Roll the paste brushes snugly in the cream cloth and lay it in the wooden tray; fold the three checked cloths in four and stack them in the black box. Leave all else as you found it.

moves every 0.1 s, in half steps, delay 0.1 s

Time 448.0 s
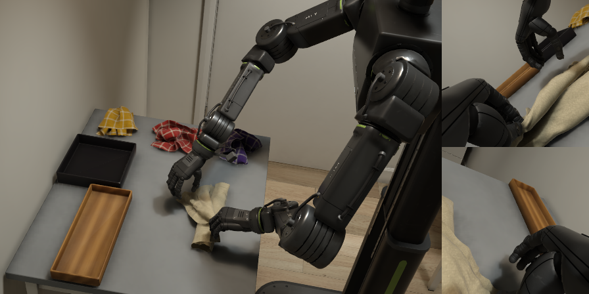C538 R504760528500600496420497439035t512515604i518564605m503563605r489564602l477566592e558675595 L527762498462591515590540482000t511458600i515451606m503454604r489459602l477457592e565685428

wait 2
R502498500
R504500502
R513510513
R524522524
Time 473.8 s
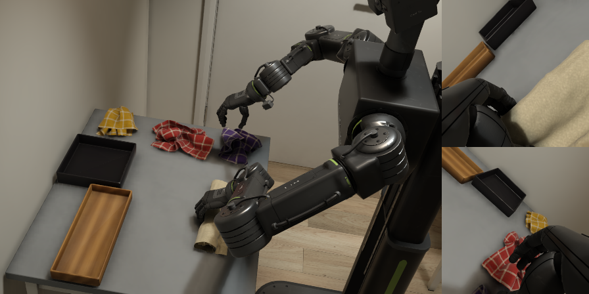C538 R533737579500600500401500513036t512515604i518564605m503564605r489564602l477566592e600695639 L524771519500600502598501480040t514488605i518435605m503435605r489436603l477438592e534700443

L502488498
L500486498
L500482500
L500480500
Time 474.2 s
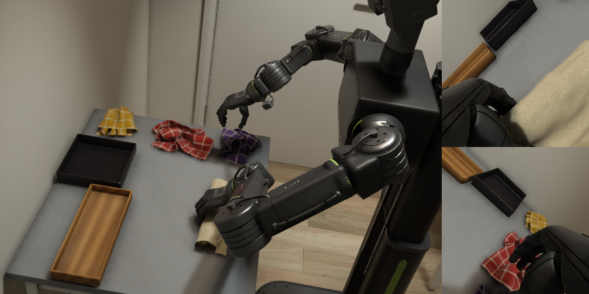C538 R533737579500600500401500513036t512515604i518564605m503564605r489564602l477566592e600695639 L524770518500600502598501480040t514488605i518435605m503435605r489436603l477438592e534699443

L500476498
L500476498
L500474498e490482499
L500472500
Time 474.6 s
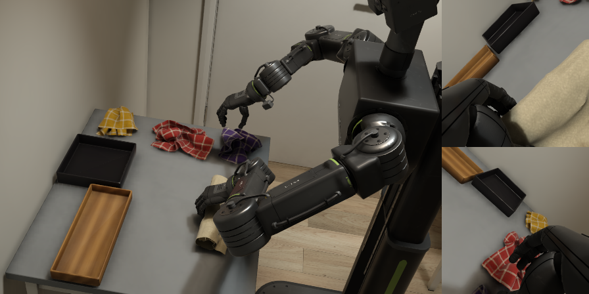C538 R533737579500600500401500513036t512515604i518564605m503564605r489564602l477566592e600695639 L524766519500600502598501480040t514488605i518435605m503435605r489436603l477438592e534698442

L500470500
L500470498
L498470498e490476499
L496470498500500502500e485468505
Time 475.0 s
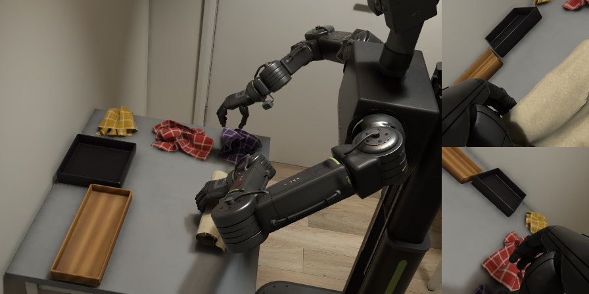C538 R533737579500600500401500513036t512515604i518564605m503564605r489564602l477566592e600695639 L524762519500600502598501480040t514488605i518435605m503435605r489436603l477438592e532695442

L494470497e483464506
L490472497500498502500e483464504
L488472495e486464503
L484470494500498502500e488464503
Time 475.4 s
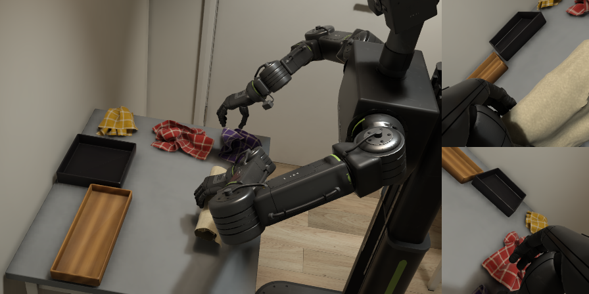C538 R533737579500600500401500513036t512515604i518564605m503564605r489564602l477566592e600695639 L522758518499600502598502481040t514488605i518435605m503435605r489436603l477438592e530690442

L482468494e488460499
L481468492502498502500e488456499
L479468492502498502500e488452501
L479470492e487448505
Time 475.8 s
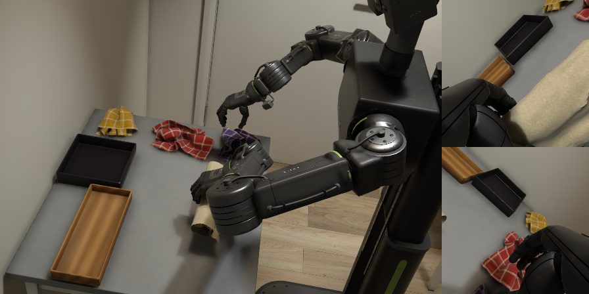C538 R533737579500600500401500513036t512515604i518564605m503564605r489564602l477566592e600695639 L519753518498600502598503481040t514488605i518435605m503435605r489437603l477438592e528684442

L484476494500498502500e489458505
hold
hold
hold
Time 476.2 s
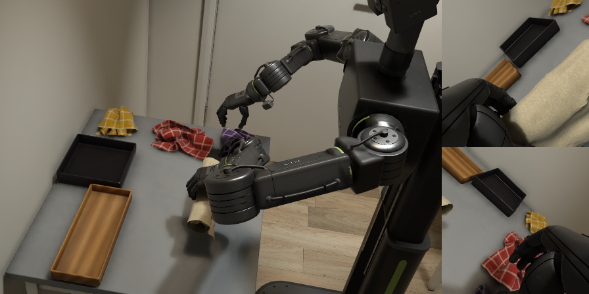C538 R533737579500600500401500513036t512515604i518564605m503564605r489564602l477566592e600695639 L517750517497600503598503482040t514488605i518435605m503435605r489437603l477438592e527678443

hold
hold
L475496489500500502500
L448494481502500504500
L424492472501500506500e507480471
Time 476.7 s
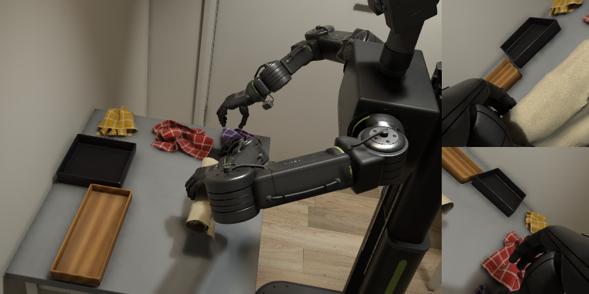C538 R533737579500600500401500513036t512515604i518564605m503564605r489564602l477566592e600695639 L516750517497600502598504482040t514488605i518435605m503435605r489437603l477438592e526677443

L417490470501500506500e507478473
L415490469501500506500e507478475
L416490472501500506500e506482479
L418492474501500508500e506488480
